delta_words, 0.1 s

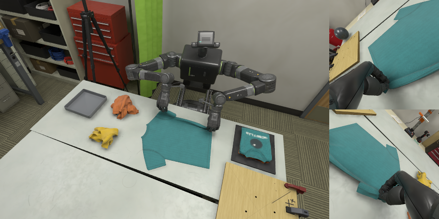R 30 943 882, 4 99 15, -25 15 -96, 0, tips 15 41 125, 22 51 126, 5 51 125, -12 47 122, -28 49 109. L 315 992 764, 4 99 15, 25 -16 96, 0, tips 15 -41 125, 22 -51 126, 5 -51 126, -12 -47 122, -27 -49 109. Base. Camera 1026, 2 73 68, 100 -2 0

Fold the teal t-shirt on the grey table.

R left 4 up 11 near 16 tipaway 3 tipright 1t505532484i497481492m500492496r500501500l500500500 L up 3 near 2 tipaway 2t504468484i497518492m500510495r500499500l500500500 B500500500
